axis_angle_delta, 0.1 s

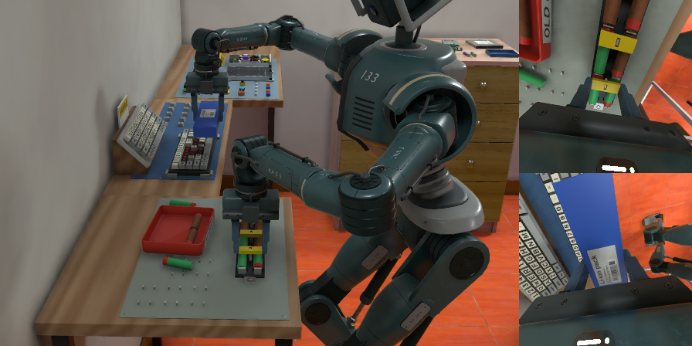R 428 -352 131, 0 0 -100, -98 18 0, 58. L 397 197 37, 0 1 -100, -98 18 0, 46. Base. Camera 581 1320 711, -16 -90 -41, -99 17 1

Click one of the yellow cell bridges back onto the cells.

right position: 0.0 0.0 0.0; gripper: 4.9
left position: 0.0 0.0 0.0; gripper: 5.9
base: 0.0 0.0 0.0
